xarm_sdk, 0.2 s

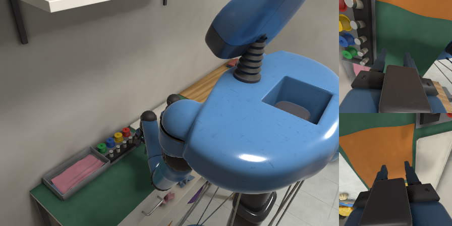R 496 -278 103, 15 0 -99, 99 1 15, 49. L 496 -76 103, 16 0 -99, -99 0 -16, 49. Base. Camera -190 684 1113, 46 -66 -60, -79 -61 7
right.set_servo_cartesian([495.9, -277.6, 102.7, 171.3, 0.2, 90.3])
right.set_gripper_position(445)
left.set_servo_cartesian([495.9, -75.9, 102.9, -171.0, 0.1, -90.1])
left.set_gripper_position(446)
base.move(0.0, 0.0, 0.0)

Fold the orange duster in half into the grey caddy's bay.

right.set_servo_cartesian([495.9, -278.4, 102.4, 171.3, 0.2, 90.3])
left.set_servo_cartesian([496.2, -76.6, 102.9, -171.0, 0.2, -90.1])
base.move(0.0, -47.6, 0.0)
